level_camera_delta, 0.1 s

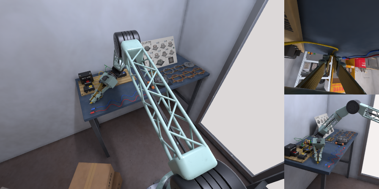R -396 720 714, -56 43 -71, 78 0 -62, 11. Base. Camera 744, 0 68 73, 100 0 0

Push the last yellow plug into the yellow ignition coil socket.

R500498500502499499489 B500500500
